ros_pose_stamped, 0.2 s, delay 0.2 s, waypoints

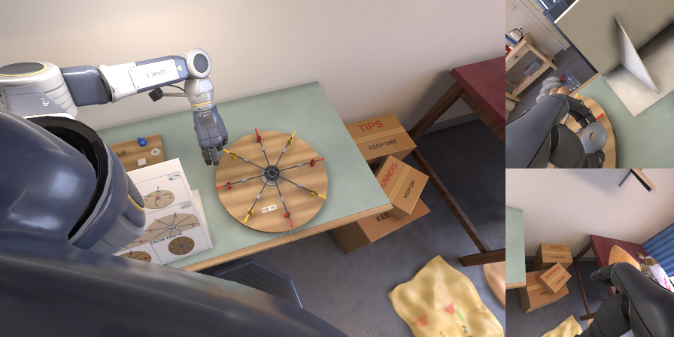R 362 -401 1253, 0 0 -100, 100 0 0, 96, tips 15 -12 123, 21 106 124, 4 106 125, -13 107 122, -28 104 102. L 373 296 909, 0 1 -100, 74 67 0, 42, tips 15 -19 124, 24 -76 125, 6 -76 125, -10 -42 56, -22 -41 51. Base. Head 25 62. Camera 91 27 1505, 42 20 -88, 42 -91 0
right_pose: {position: {x: 0.3625, y: -0.4007, z: 1.2526}, orientation: {x: -0.707, y: -0.707, z: 0.000, w: 0.001}}
right_gripper: {position: 0.0960}
right_thumb: {thumb_x: 0.0149, thumb_y: -0.0121, thumb_z: 0.1231}
right_index: {index_x: 0.0211, index_y: 0.1057, index_z: 0.1242}
right_middle: {middle_x: 0.0039, middle_y: 0.1063, middle_z: 0.1253}
right_ring: {ring_x: -0.0125, ring_y: 0.1067, ring_z: 0.1216}
right_little: {little_x: -0.0281, little_y: 0.1044, little_z: 0.1022}
left_pose: {position: {x: 0.3729, y: 0.2961, z: 0.9090}, orientation: {x: -0.405, y: -0.914, z: -0.002, w: 0.001}}
left_gripper: {position: 0.0418}
left_thumb: {thumb_x: 0.0153, thumb_y: -0.0189, thumb_z: 0.1241}
left_index: {index_x: 0.0238, index_y: -0.0758, index_z: 0.1253}
left_middle: {middle_x: 0.0063, middle_y: -0.0756, middle_z: 0.1251}
left_ring: {ring_x: -0.0104, ring_y: -0.0424, ring_z: 0.0557}
left_little: {little_x: -0.0219, little_y: -0.0412, little_z: 0.0509}
base: {forward: 0.0000, left: 0.0000, turn_left: 0.000}
head: {pan: 0.439, tilt: 1.081}

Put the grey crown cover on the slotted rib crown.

right_pose: {position: {x: 0.3623, y: -0.4002, z: 1.2527}, orientation: {x: -0.707, y: -0.707, z: 0.000, w: 0.001}}
right_thumb: {thumb_x: 0.0149, thumb_y: -0.0120, thumb_z: 0.1231}
left_pose: {position: {x: 0.4083, y: 0.1858, z: 0.9083}, orientation: {x: -0.404, y: -0.915, z: -0.001, w: -0.001}}
left_gripper: {position: 0.0278}
left_thumb: {thumb_x: 0.0161, thumb_y: -0.0269, thumb_z: 0.1231}
left_index: {index_x: 0.0236, index_y: -0.0717, index_z: 0.1251}
left_middle: {middle_x: 0.0063, middle_y: -0.0726, middle_z: 0.1239}
left_ring: {ring_x: -0.0106, ring_y: -0.0426, ring_z: 0.0555}
left_little: {little_x: -0.0209, little_y: -0.0399, little_z: 0.0521}
head: {pan: 0.436, tilt: 1.081}
